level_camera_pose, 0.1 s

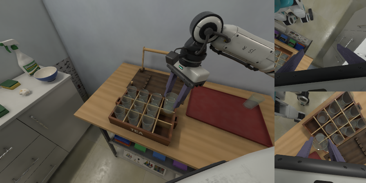R 141 338 286, -9 99 -4, -38 0 92, 54. L -394 201 77, 0 100 0, -96 0 -30, 128. Base. Head -17 46. Camera 523, 0 72 70, 100 0 0
R535584321491599496462500592054 L401550269500600500404500470128 B500500500 E500500

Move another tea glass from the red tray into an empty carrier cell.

R535589321491599496462500592049 E501500
